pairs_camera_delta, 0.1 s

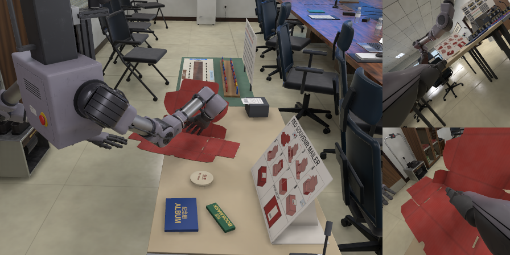R -26 38 1648, -58 81 4, -12 -14 98, 29, tips 55 104 75, 30 143 97, 5 153 102, -20 145 98, -44 123 84. L -389 130 1700, 49 82 30, -84 34 42, 28, tips 55 -104 75, 30 -141 101, 5 -154 101, -20 -145 97, -44 -120 88. Base. Camera 1664, 1 -88 -47

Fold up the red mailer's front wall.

R: position x=-1 y=+23 z=+3 rotation rx=+0.0 ry=+0.9 rz=+0.5 grip=-1 thumb thumb_x=+0 thumb_y=+0 thumb_z=+0 index index_x=+0 index_y=-1 index_z=+1 ring ring_x=+0 ring_y=-1 ring_z=+1 little little_x=+0 little_y=+1 little_z=-1 | L: position x=+12 y=+31 z=+12 rotation rx=-1.5 ry=+3.3 rz=-4.0 grip=+1 thumb thumb_x=+0 thumb_y=+0 thumb_z=+0 index index_x=+0 index_y=-3 index_z=-4 middle middle_x=+0 middle_y=+0 middle_z=+0 ring ring_x=+0 ring_y=-1 ring_z=-1 little little_x=-1 little_y=-2 little_z=-3
